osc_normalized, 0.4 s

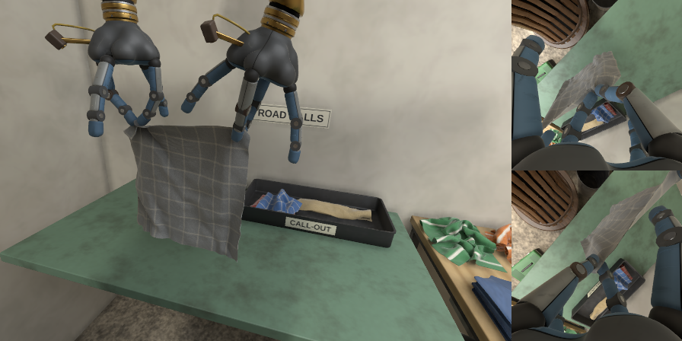R 424 -45 376, 0 32 -95, 100 1 1, 0, tips 0 -7 182, 116 0 177, 0 12 184, -116 0 177. L 423 188 376, 0 -6 -100, -9 99 -5, 0, tips 0 9 177, 116 0 177, 1 -11 176, -115 0 177. Base. Camera -42 -196 485, 90 22 -36, 26 -96 6

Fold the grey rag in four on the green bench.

[0.000, 0.000, 0.000, 0.000, 0.000, 0.000, 1.00, 0.000, 0.000, 0.000, 0.000, 0.000, 0.000, 0.000, 0.000, 0.000, 0.000, 0.000, 0.000, 0.000, 0.000, 0.000, 0.000, 0.000, 0.000, 1.00, 0.000, 0.000, 0.000, 0.000, 0.000, 0.000, 0.000, 0.000, 0.000, 0.000, 0.000, 0.000, 0.000, 0.000, 0.000]
